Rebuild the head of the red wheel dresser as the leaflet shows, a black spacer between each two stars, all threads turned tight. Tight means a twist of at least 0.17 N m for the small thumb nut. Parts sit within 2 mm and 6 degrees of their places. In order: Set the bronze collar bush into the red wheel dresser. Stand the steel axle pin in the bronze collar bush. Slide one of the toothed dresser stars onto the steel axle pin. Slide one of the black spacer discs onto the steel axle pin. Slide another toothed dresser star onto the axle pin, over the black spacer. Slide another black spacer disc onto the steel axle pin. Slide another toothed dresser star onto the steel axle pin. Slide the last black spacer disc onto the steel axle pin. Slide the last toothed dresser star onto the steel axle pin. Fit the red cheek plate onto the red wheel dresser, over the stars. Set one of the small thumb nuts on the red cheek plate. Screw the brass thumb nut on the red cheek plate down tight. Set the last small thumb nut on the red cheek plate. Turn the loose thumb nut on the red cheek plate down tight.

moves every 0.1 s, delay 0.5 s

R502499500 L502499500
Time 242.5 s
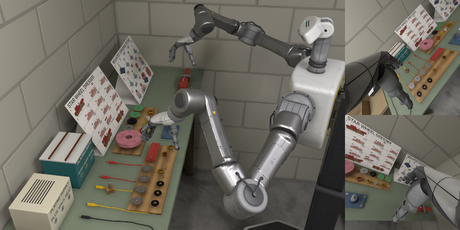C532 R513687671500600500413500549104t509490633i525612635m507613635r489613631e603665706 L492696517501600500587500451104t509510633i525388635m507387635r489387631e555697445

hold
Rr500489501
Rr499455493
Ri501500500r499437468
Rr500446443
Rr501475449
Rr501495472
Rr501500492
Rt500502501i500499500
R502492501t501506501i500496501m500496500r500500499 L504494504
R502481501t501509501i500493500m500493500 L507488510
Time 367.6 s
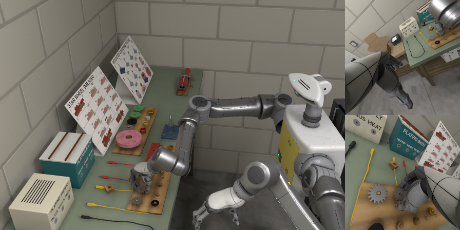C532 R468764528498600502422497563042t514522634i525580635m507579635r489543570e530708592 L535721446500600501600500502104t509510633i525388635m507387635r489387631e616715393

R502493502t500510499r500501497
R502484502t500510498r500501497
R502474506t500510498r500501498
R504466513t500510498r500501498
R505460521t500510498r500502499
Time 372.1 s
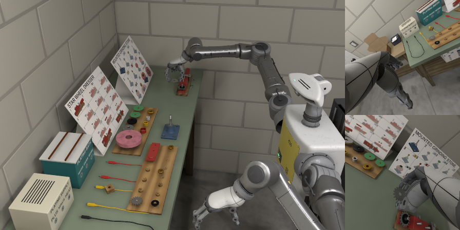C532 R505736721499600499402499521040t514522634i526579635m507578635r489547561e616688698 L535720446500600500600500502104t509510633i525388635m507387635r489387631e616715393

R502506500500501500500t499511498
Rt499511498
Rt499511498
Rt499511498
Rt499511498
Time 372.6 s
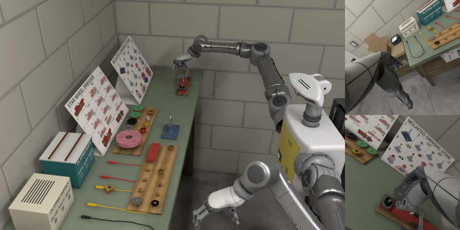C532 R512741741499600500401499515040t514522634i526579635m507578635r489547561e616689698 L535720446500600500600500502104t509510633i525388635m507387635r489387631e616715393

Rt499511498
R500498497t499511498
Rt499511498
Rt499511498
Rt499511498m500496499
Rt499511498
Rt499511498
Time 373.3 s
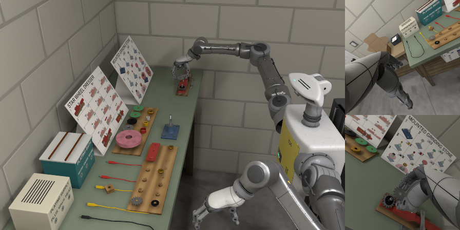C532 R513743741499600499401499516040t514522634i526579635m507578635r489547561e616689698 L535720446500600500600500502104t509510633i525388635m507387635r489387631e616715393

R503503497t499511498
R506509494t499511498
R508514494t499511498
R507516495t499511498
R504514497t499511498
R501509499t499511498
R501505499t499511498
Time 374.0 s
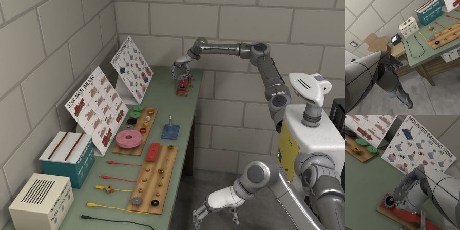C532 R513743740499600500401499516040t514522634i526579635m507578635r489547561e616689698 L535720446500600500600500502104t509510633i525388635m507387635r489387631e616715393

R501503499t499511498
Rt499511498
Rt499511498
R501499499t499511498
Rt499511498
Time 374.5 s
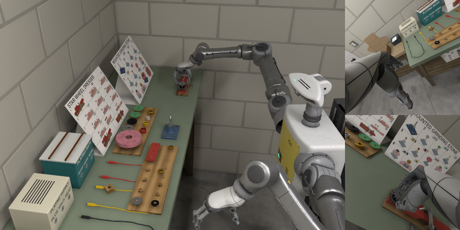C532 R515751739499600500401499516040t514522634i526579635m507578635r489547561e619689699 L535720446500600500600500502104t509510633i525388635m507387635r489387631e616715393

Rt499511498
R501502499t499511498
R502508499t499511498
R502508499t499511498
Rt499511498
Rt499511498
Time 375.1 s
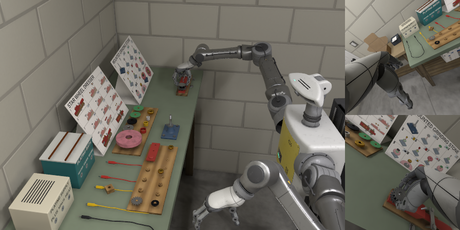C532 R515752739499600500401499516040t514522634i526579635m507578635r489547561e619689699 L535720446500600500600500502104t509510633i525388635m507387635r489387631e616715393

Rt499511498
Rt499510498
R501499500t499505499i500498500m500498500
Rt500499500i500501500m500501500
hold
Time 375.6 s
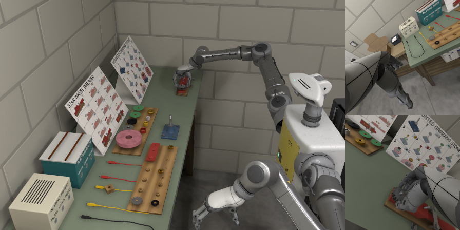C532 R515755738499600499401499516040t514522634i526579635m507578635r489547561e619689699 L535720446500600500600500502104t509510633i525388635m507387635r489387631e616715393

Ri500501500
Rt500499500i500501500m500501500
Rt500499500i500502500m500502500
Rt499495500i500505500m500505500r500499501
Rm500505500r500498505
Ri499503500r500499506
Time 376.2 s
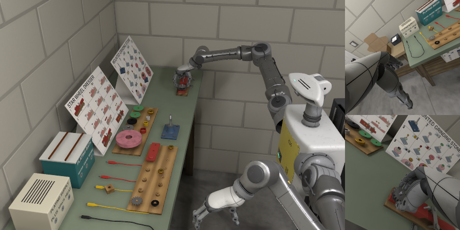C532 R515755739499600499401499516043t514521634i526581635m507580635r489547561e619690699 L535720446500600500600500502104t509510633i525388635m507387635r489387631e616715393

Rt500499500r500499506
Rr500499506
hold
Rr500499503
R501499499
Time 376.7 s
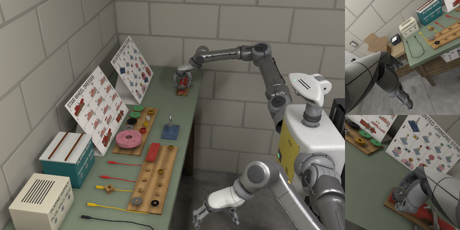C532 R515755739499600500401499516053t513516634i526585635m507585635r489545563e619690699 L535720446500600500600500502104t509510633i525388635m507387635r489387631e616715393

hold
R501492499
R501481499
R501468497t501504500i500496500m500496500
R500458492t501505500i500495500m500495500
R495461478t501505500i500495500m500495500
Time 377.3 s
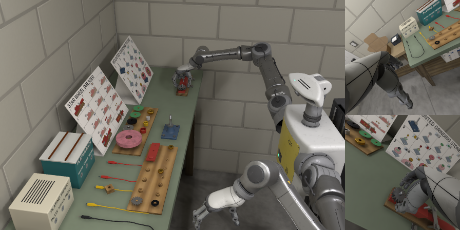C532 R515755739499600499401499516054t513516634i525586635m507586635r489543571e619690699 L535720446500600500600500502104t509510633i525388635m507387635r489387631e616715393

R490472462t500501500i500499500m500499500
R486484452t500504500i500498500m500498500
R484492448t500501500
R482497447i500499500m500499500
R482499447t500505499i500496499m500496499r500500499
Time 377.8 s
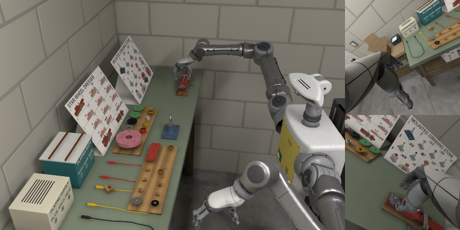C532 R515741736498600500401498516046t513520634i525582635m507582635r489543571e620688698 L535720446500600500600500502104t509510633i525388635m507387635r489387631e616715393

R483499447t500501500i500499500m500499500r500500501
R483499446
R483499447500499500500r500500501e478503499
R483499446m500501500e476502498
R483498446e472503497
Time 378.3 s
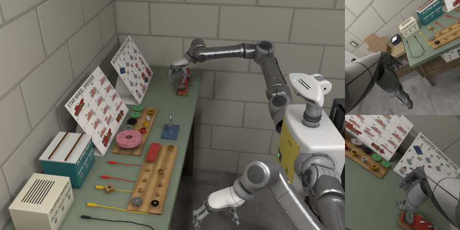C532 R505735707499600500401499517040t514523634i525579635m507579635r489543571e620687698 L535720446500600500600500502104t509510633i525388635m507387635r489387631e616715393

R484500447e469504496
R485500447e467504494
R486500447e465504492
R487499446
R488498446500500499500
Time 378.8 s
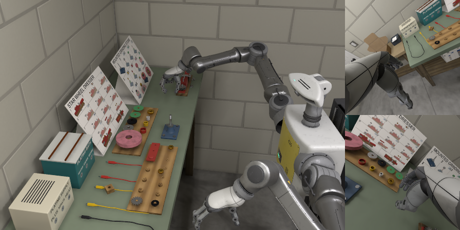C532 R497735681499600500401499516039t514523634i525579635m507578635r489543572e611688698 L535721446500600500600500502104t509510633i525388635m507387635r489387631e616715393

R489499446
R489499446
R491499445e461502481
R492499445e462501479
R493500445e462500476
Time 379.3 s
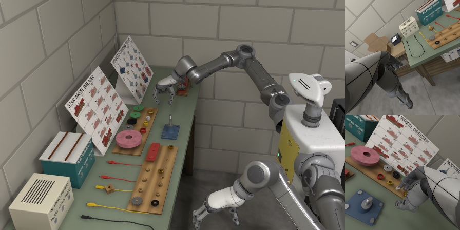C532 R489735652499600500401499516039t514523634i525579635m507579635r489543572e595690694 L535720446500600500600500502104t509510633i525388635m507387635r489387631e616715393

R494500445
R495499446
R496499446
R497499445
R498499445e468498464
